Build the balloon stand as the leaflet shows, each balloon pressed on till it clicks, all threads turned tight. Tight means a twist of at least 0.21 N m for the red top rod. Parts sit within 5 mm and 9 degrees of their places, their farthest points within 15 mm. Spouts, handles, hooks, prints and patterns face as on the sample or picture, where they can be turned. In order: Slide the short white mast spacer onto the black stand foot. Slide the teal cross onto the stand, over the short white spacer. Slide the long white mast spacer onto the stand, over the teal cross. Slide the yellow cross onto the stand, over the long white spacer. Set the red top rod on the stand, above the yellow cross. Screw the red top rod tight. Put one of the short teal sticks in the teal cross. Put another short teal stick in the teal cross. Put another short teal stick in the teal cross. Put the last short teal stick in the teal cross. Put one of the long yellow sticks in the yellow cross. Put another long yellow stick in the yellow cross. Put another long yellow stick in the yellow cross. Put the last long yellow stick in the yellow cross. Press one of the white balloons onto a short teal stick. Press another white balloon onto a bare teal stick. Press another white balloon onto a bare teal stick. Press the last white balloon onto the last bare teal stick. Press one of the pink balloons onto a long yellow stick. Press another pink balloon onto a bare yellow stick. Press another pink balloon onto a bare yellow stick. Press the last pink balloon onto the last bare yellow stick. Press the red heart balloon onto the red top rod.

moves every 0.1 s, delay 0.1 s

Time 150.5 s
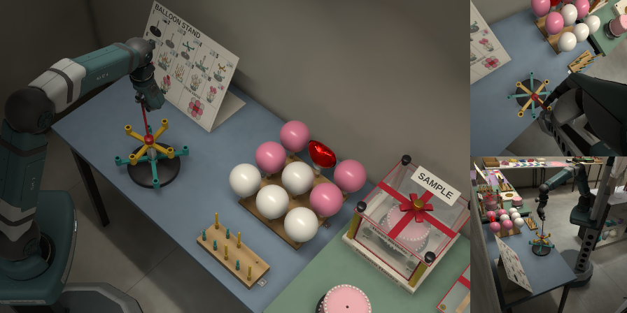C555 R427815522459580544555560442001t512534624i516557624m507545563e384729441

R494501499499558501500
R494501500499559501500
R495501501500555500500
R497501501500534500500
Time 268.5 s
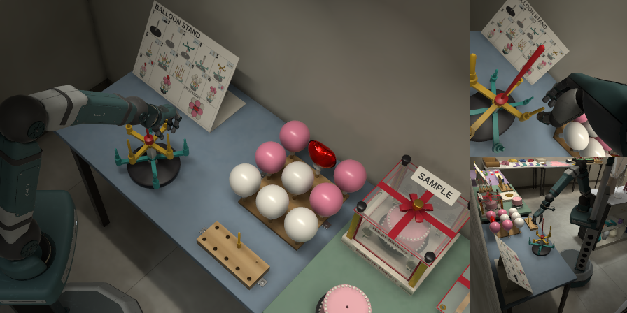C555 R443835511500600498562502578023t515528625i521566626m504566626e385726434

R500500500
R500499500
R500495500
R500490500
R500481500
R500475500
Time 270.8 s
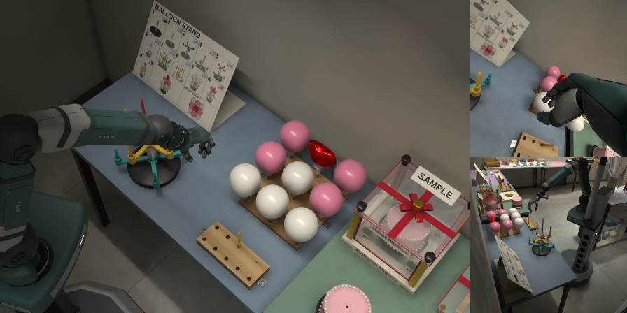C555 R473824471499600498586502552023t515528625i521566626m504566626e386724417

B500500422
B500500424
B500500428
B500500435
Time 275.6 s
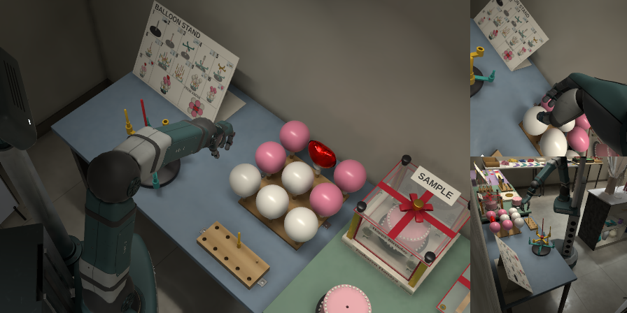C555 R485826486500600498549502587023t515528625i521566626m504566626e437724397

R512528465500507500500
R513531461500508501500
R513532459500509501500
R513532459499509501500
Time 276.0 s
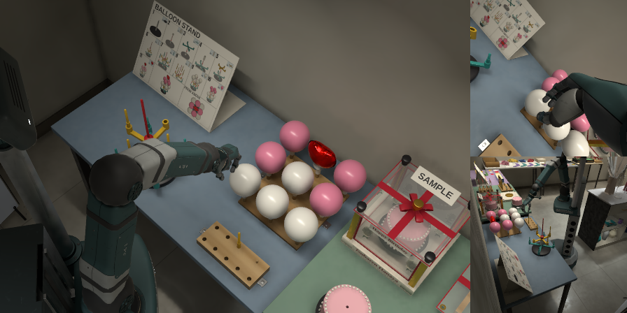C555 R489839471499600498558502581023t515528625i521566626m504566626e440724395

R514532459499509500500
R514533459500509500500
R513534461500510500500
R512535465500509500500
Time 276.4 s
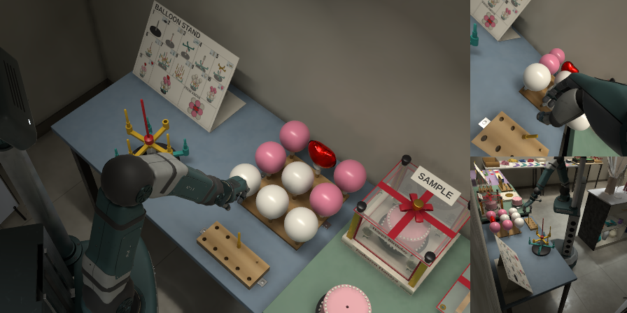C555 R494853454498600498569503573023t515528625i521566626m504566626e447726397

R510533474499506500500
R506531484499504500500
R503529492
R502527497
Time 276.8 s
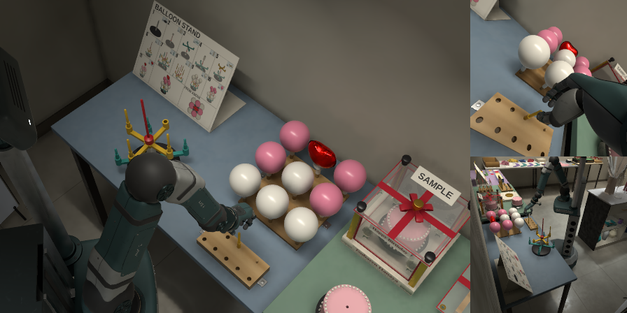C555 R497867445497600498575503566023t515528625i521566626m504566626e457732403

R501525499
R501525500
R500526500
R500525500
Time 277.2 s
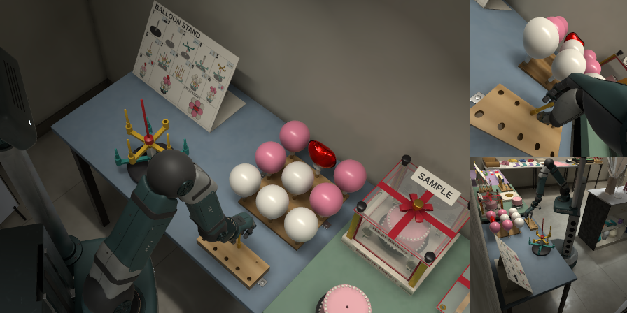C555 R498878444497600498575503566023t515528625i521566626m504566626e465740410

R500520500
R500515499
R500508499
hold
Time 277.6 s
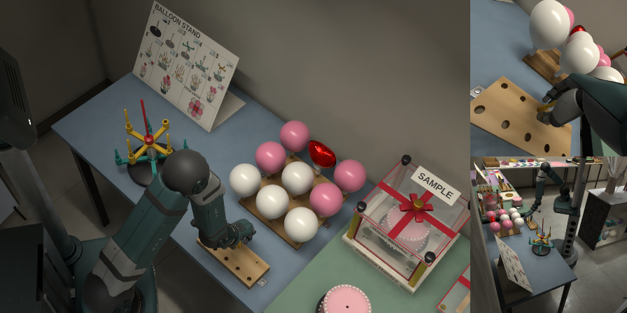C555 R497886444497600498575504566023t515528625i521566626m504566626e470746414

hold
hold
R499499501t500506500i500494500m500494500
hold
R500500501500500500500t500506500i500494500m500494500
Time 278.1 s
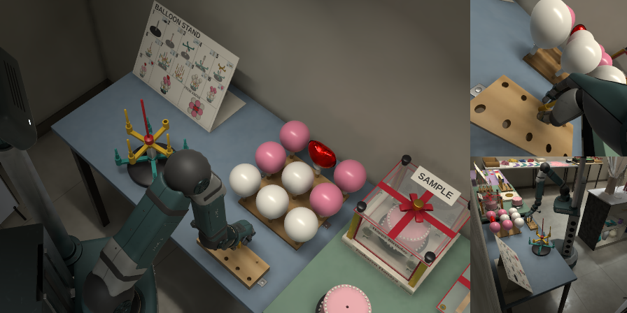C555 R497886444497600498575503566014t515532625i521561626m504562626e469746414

R500500501t500505500i500494500m500494500
Rt500505500i500494500m500494500
Rt500505500i500493500m500494500
Rt500502499i500496499m500499499
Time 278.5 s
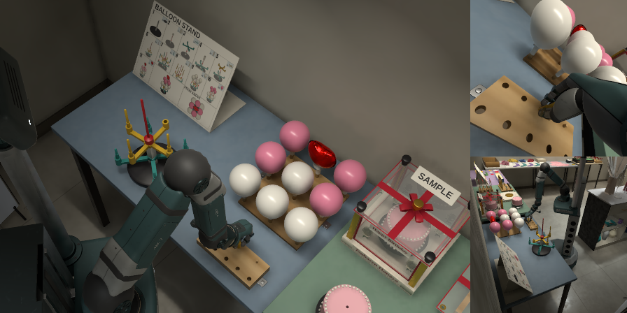C555 R497886445497600498575503566004t515536625i522556627m504556626e469746414

Rt500506498i499496498m501498499
Rt501510496i499495497m501497498
Rt501509497i499496498
R500499499
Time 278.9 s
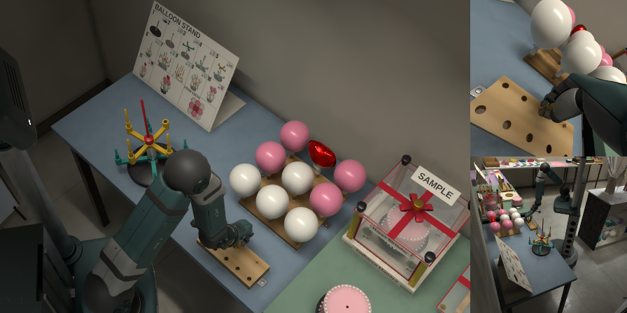C555 R497886445497600498575503566003t516537624i521555626m504556626e469746414

R500494499t500507498
R500488500i500495498
R500482500
R499478501
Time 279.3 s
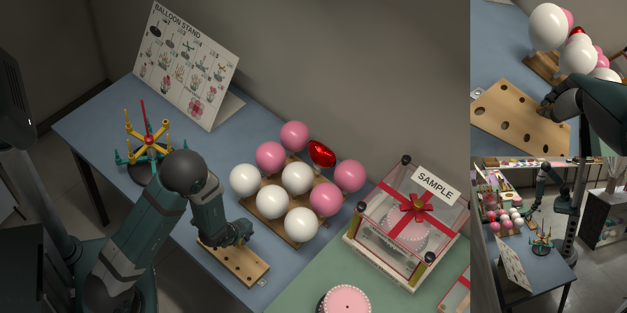C555 R497882445497600498575503566002t516538624i521553625m504557626e466742412

R497473505500498500500i500499500m500495498
R493469510500496500500
R487467520500493500500
R481468530500490500500m500494497
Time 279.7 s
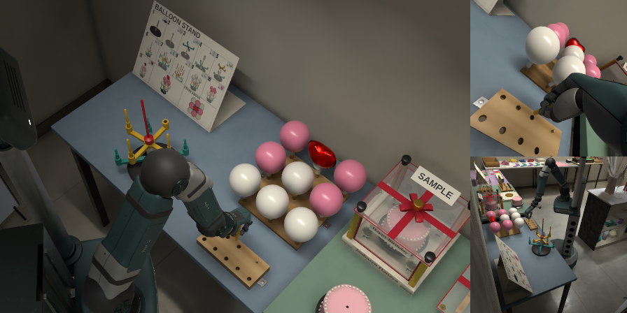C555 R495869449498600498571503571001t516539624i521552625m504557626e456733406

R476472538500488500500
R473476542500487500500t499507497i500499499m501493496
R472479544500487500500t499509497i500498499
R471482545500488500500
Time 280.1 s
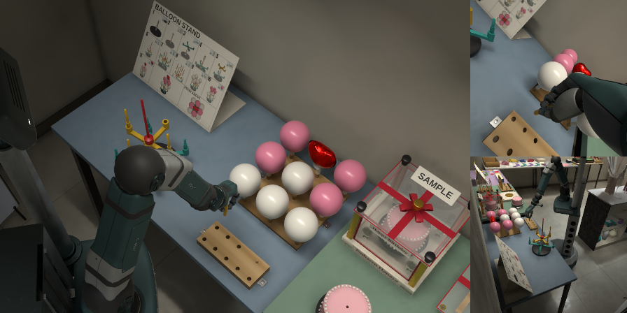C555 R484858466499600497557503582000t517539624i521552624m504557626e446729405

R470483546500488500500
R470483546500488500500
R470483545501489500500
R470483545501490500500
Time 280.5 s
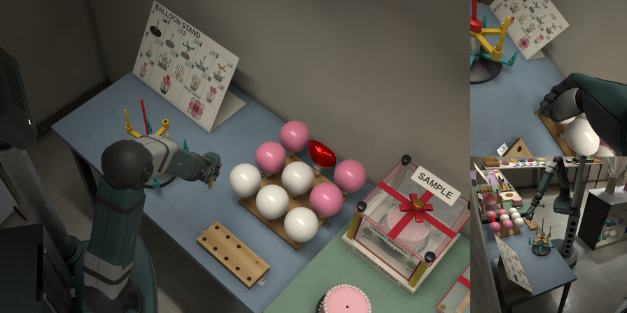C555 R473851485500600497541503591000t517539624i521552624m504557626e440729409

R470483545501490500500
R470482545501490500500
R470482545500491500500
R470483544500491500500
